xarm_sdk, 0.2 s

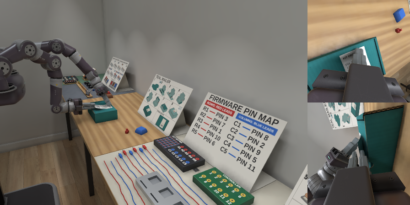R 516 -51 889, 99 -1 -10, -10 -1 -99, 9. L 621 -58 885, 31 -50 -81, -48 -82 31, 0. Base. Camera 218 -1423 1396, 45 83 -34, 88 -48 1
right.set_servo_cartesian([516.3, -51.1, 888.7, -95.9, -0.6, -90.6])
right.set_gripper_position(79)
left.set_servo_cartesian([620.6, -57.7, 885.2, 158.9, -29.8, -19.7])
left.set_gripper_position(0)
base.move(0.0, 0.0, 0.0)

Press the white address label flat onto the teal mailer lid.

right.set_servo_cartesian([497.8, -72.4, 898.9, -95.9, -0.6, -90.6])
right.set_gripper_position(133)
left.set_servo_cartesian([619.9, -57.3, 881.0, 159.0, -29.5, -19.7])
